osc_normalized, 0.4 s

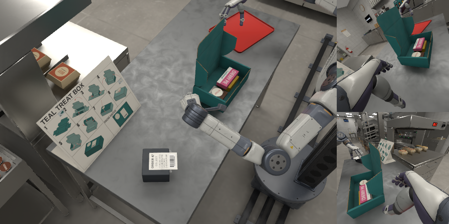R 601 -94 1066, -32 51 -80, 75 65 12, 75, tips 15 2 125, 21 92 125, 4 92 126, -13 92 122, -28 94 108. L 516 431 997, -1 -24 -97, -66 73 -17, 96, tips 15 11 123, 21 -106 124, 4 -105 126, -12 -104 122, -28 -99 105. Base. Camera 226 1114 2010, 31 -49 -81, -85 -53 0

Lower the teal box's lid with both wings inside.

[0.000, 0.000, 0.064, 0.000, 0.000, 0.000, -0.56, 0.000, 0.000, 0.000, 0.000, 0.000, 0.000, 0.000, 0.000, 0.000, 0.000, 0.000, 0.000, 0.000, 0.000, 0.000, -0.001, -0.001, 0.064, 0.000, 0.000, 0.000, -1.00, 0.000, 0.000, 0.000, 0.000, 0.000, 0.000, 0.000, 0.000, 0.000, 0.000, -0.008, 0.000, -0.004, -0.023, -0.012, 0.000, 0.000, 0.000]
